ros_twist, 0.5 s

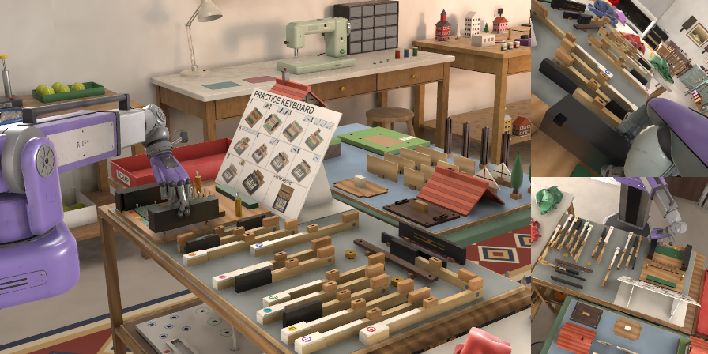R 478 340 82, -1 -1 -100, 11 -99 0, 29, tips 15 23 122, 24 67 123, 6 67 123, -8 29 64, -17 31 56. Base. Camera -64 -1280 714, 41 86 -31, 90 -44 -4

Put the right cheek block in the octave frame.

twist: {linear: {x: 0.000, y: -0.001, z: -0.015}, angular: {x: 0.00, y: -0.01, z: 0.00}}
gripper: {position: 0.015}
thumb: {thumb_x: 0.000, thumb_y: 0.000, thumb_z: 0.000}
index: {index_x: 0.000, index_y: 0.000, index_z: 0.000}
middle: {middle_x: 0.000, middle_y: 0.000, middle_z: 0.000}
ring: {ring_x: 0.000, ring_y: 0.000, ring_z: 0.000}
little: {little_x: 0.000, little_y: 0.000, little_z: 0.000}
cmd_vel: {linear: {x: 0.000, y: 0.000}, angular: {z: 0.000}}
